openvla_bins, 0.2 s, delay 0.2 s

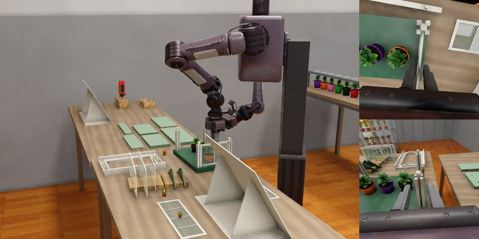R 176 39 2210, -89 35 -29, -38 -24 89, 34. L 164 115 1933, 0 97 25, 38 23 -89, 16. Base. Camera 732, -1 -97 -26

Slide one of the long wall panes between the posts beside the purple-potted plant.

128 128 128 128 128 128 79 117 116 118 128 121 126 45 128 128 128
